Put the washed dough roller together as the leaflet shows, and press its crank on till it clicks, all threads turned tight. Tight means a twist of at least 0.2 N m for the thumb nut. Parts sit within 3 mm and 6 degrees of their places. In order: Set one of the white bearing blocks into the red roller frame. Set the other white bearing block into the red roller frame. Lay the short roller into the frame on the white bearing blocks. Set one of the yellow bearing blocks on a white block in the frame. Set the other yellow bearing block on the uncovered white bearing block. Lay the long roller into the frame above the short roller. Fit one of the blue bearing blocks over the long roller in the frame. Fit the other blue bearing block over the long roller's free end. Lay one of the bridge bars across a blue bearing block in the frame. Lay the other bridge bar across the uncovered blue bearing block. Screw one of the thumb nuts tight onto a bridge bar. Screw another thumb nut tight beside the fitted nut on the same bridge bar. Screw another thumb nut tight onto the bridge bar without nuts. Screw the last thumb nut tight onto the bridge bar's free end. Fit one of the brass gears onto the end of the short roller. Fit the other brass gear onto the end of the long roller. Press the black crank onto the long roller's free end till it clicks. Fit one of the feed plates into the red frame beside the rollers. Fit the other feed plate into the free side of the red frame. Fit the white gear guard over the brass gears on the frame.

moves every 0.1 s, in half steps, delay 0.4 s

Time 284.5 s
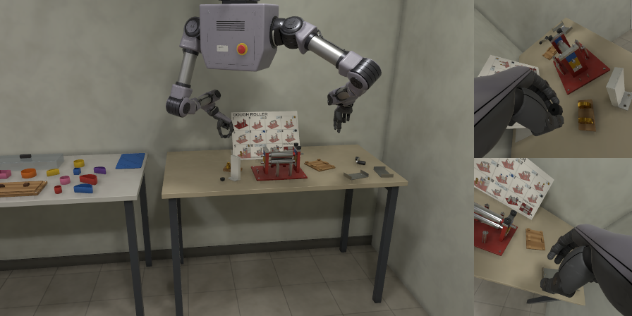C520 R630628704500600500511500599036t515521625i523572626m505572625r489540566l473538559e621549604 L492654767500600500402500482018t516470624i522436625m505437625r488457556l472460551e439596691

B485438436
Lt501484495m500509496 B487443441
B489451449
B491458456
R499500499 B493466464
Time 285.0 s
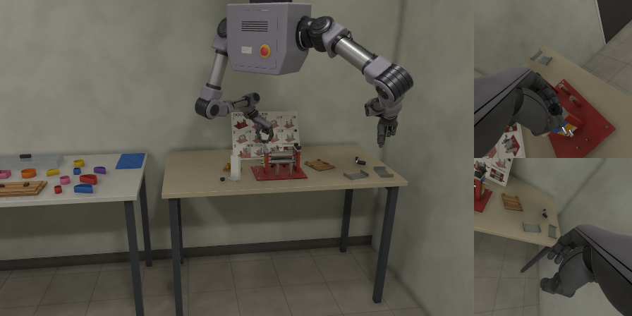C520 R661628646500600500536500593036t515521625i523572626m505572625r489540566l473538559e625549552 L543654742500600500400500508018t516470624i522436625m505437625r488457556l472460551e472596683

B495475474
B497485484
hold
hold
hold
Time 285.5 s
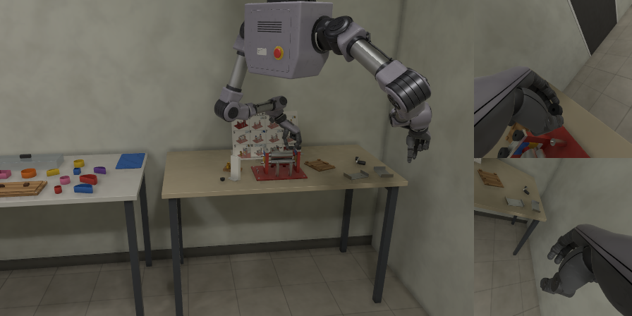C520 R672628602500600500552500585036t515521625i523572626m505572625r489540566l473538559e621549517 L574655718500600500403500526018t515470624i522436625m505437625r488457556l472460551e493596672

hold
hold
hold
L495482506500488500500
L489466514500474500500
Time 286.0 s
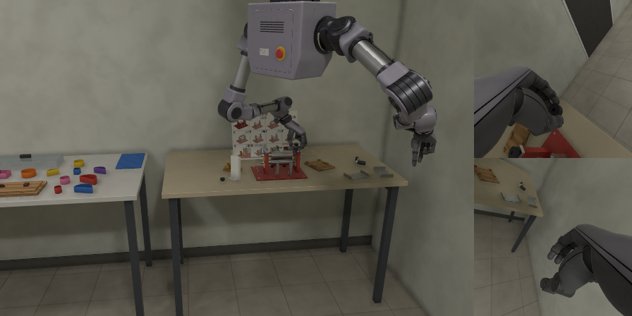C520 R673628596500600500555500584036t515521625i523572626m505572625r489540566l473538559e619549512 L578654715500600500404500528018t515470624i522436625m505437625r488457556l472460551e496596671

L480466527500456500500
L472476537501442498500
L469484542501432498500
L470490540503432500500
L473494535502432501500t500484495i500507498
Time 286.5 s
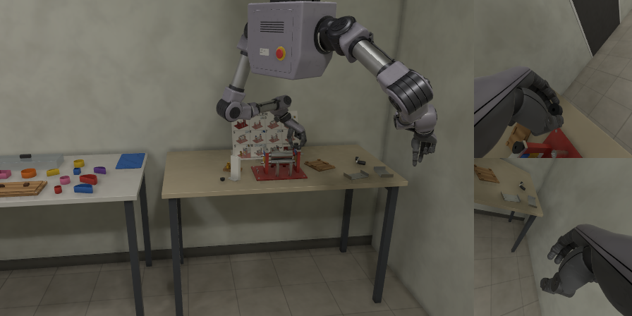C520 R673628596500600500555500584036t515521625i523572626m505572625r489540566l473538559e619549512 L577651716500600500402500520018t515470624i522436625m505437625r488457556l472460551e493595670

L475496534502432501500
L476498532503432500500
L477498530503432500500
L478500529502432501500
L477502530503430502500
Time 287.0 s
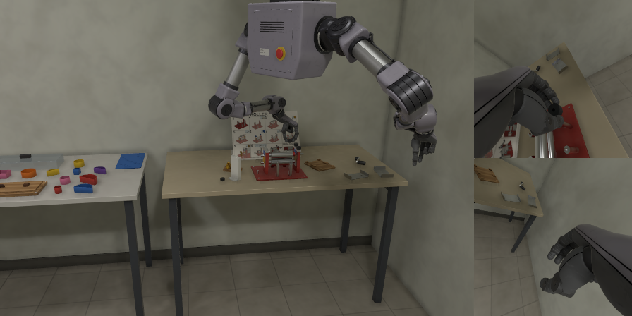C520 R673628596500600500555500584036t515521625i523572626m505572625r489540566l473538559e619549512 L570647725500600500406500465018t515470624i522436625m505437625r488457556l472460551e486591665

L480502530503430502500
L478502529502432501500
L480502530502432501500t503485495
L478502529500432503500
L480504527500432503500
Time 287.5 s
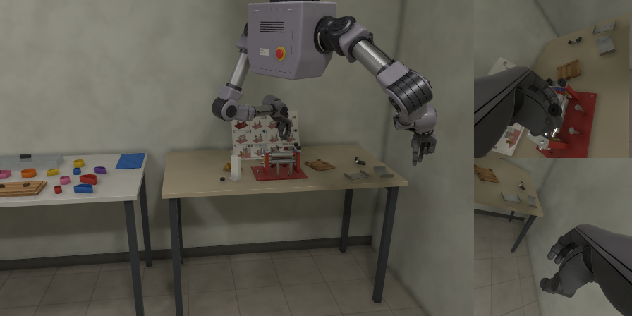C520 R673628596500600500555500584036t515521625i523572626m505572625r489540566l473538559e619549512 L564646733500600501442501418018t513470624i522436625m505436625r488457556l472460551e491592657

L480504527502432504500
L478504529502432504500
L481504528500432503500
L479504532499432502500
L479506532499430502500
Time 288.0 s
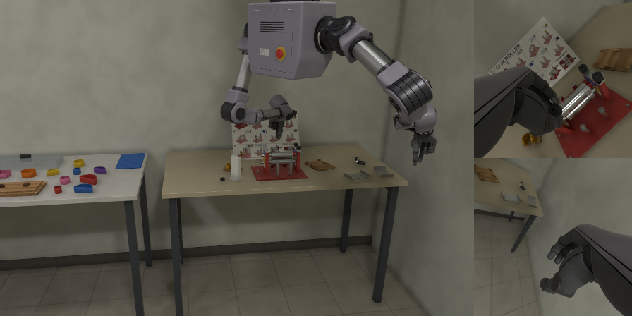C520 R673628596500600500555500584036t515521625i523572626m505572625r489540566l473538559e619549512 L558647741499600501498501400018t514470624i522436625m505437625r488457556l472460551e501596657

L478506533499432504500
L476508532499430504500
L475510536498432503500
L471514538499430502500
L471518541499432502500
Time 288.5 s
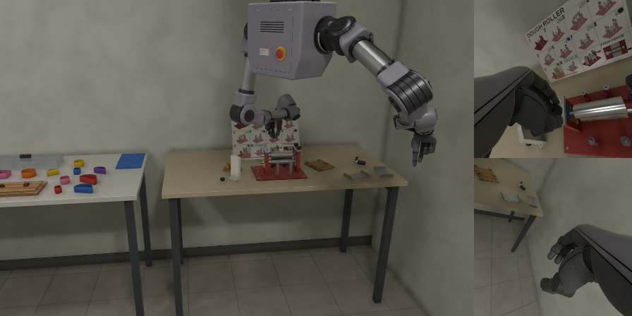C520 R673628596500600500555500584036t515521625i523572626m505572625r489540566l473538559e619549512 L552648748498600500555501417018t514470624i522436625m505437625r488457556l472460551e510599668

L470524540499434502500
L477530530499450502500
L486536519499466502500
L494532508499482502500
L499522502
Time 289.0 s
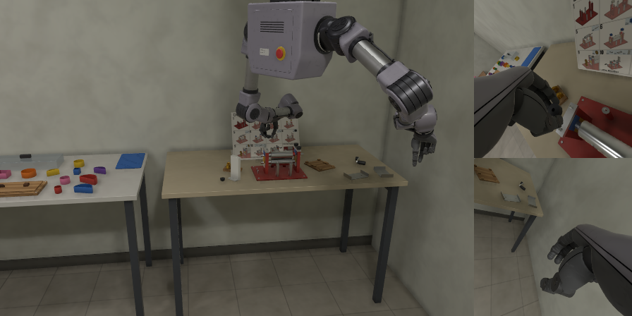C520 R673628596500600500555500584036t515521625i523572626m505572625r489540566l473538559e619549512 L546651757497600498593502463018t514470624i522436625m505437625r488457556l472460551e517600687

hold
L501504498
hold
hold
L500508500500500497500
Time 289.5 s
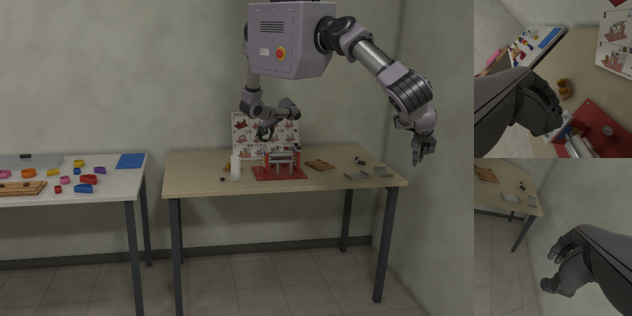C520 R673628596500600500555500584036t515521625i523572626m505572625r489540566l473538559e619549512 L542659762497600497599503490018t514470624i522436625m505437625r488457556l472460551e520598697

L499516502501500496500
L499518502502502497500
L500514500501504498500
L501510498500506500500
L500508500500506500500
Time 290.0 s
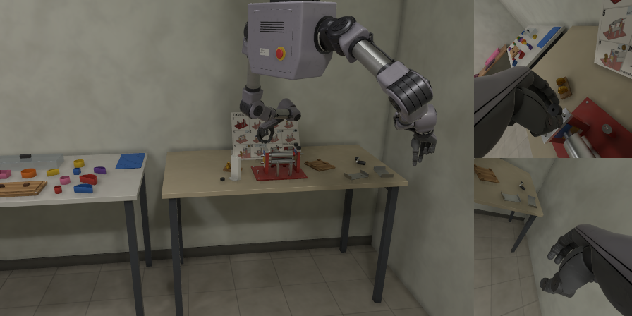C520 R673628596500600500555500584036t515521625i523572626m505572625r489540566l473538559e619549512 L542660762498600497599502490018t514470624i522436625m505437625r488457556l472460551e520598696

L500508500500506500500
L500508500500506500500
L500508500500506500500
L500508500500506500500
Lt503487497i500505499
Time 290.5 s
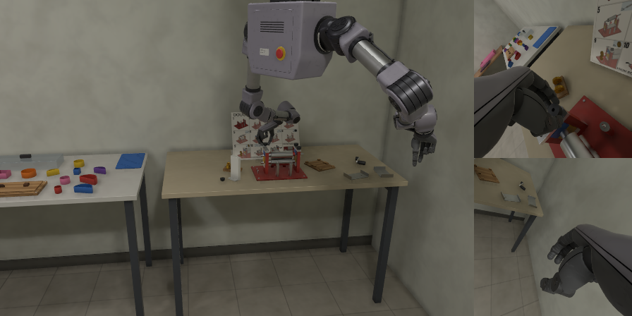C520 R673628596500600500555500584036t515521625i523572626m505572625r489540566l473538559e619549512 L542663762499600498599501486018t514470624i522436625m505437625r488457556l472460551e520599696

Lt503486496
Lt503484496i500506499
hold
L500502500501502498500
L500502500501516498500
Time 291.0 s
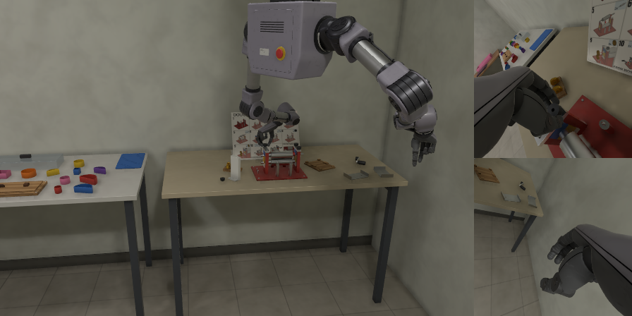C520 R673628596500600500555500584036t515521625i523572626m505572625r489540566l473538559e619549512 L542665762499600497598501482018t515470624i522436625m505437625r488457556l472460551e520599695

L500504500500536500500
L503504500500572500500
L501502498500604500500
L501502498501620498500t500485495i500506498
L501502498501624498500
L501502498501626498500
L500502497501628498500
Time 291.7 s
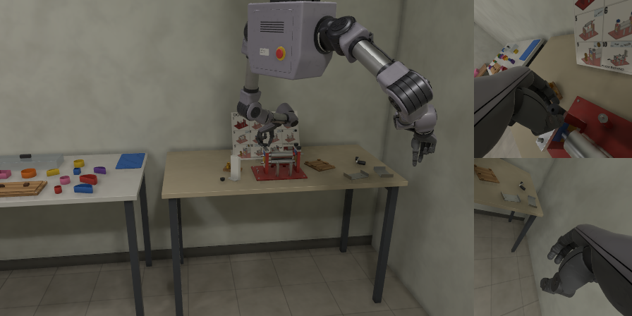C520 R673628596500600500555500584036t515521625i523572626m505572625r489540566l473538559e619549512 L542665762498600498590501457018t516470624i522436625m505437625r488457556l472460551e515599690

L500502497501626498500
L498502499501622496500
L498502499501610496500
L498500499500596497500
L498502499501588498500
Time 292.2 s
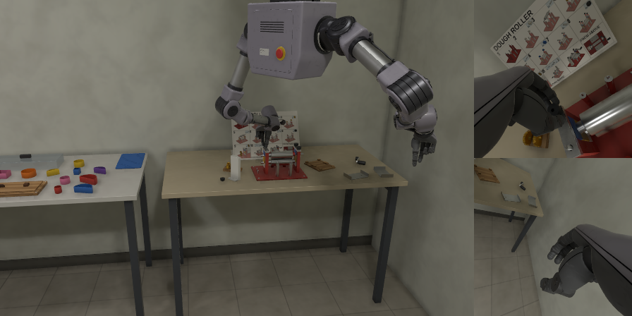C520 R673628596500600500555500584036t515521625i523572626m505572625r489540566l473538559e619549512 L543665761497600500504500400018t516470624i522437625m505437625r488457556l472460551e490593681

L497502500500584497500
L499502502498582499500
L499502502500582500500
L500502500500588500500
L500502500498590499500
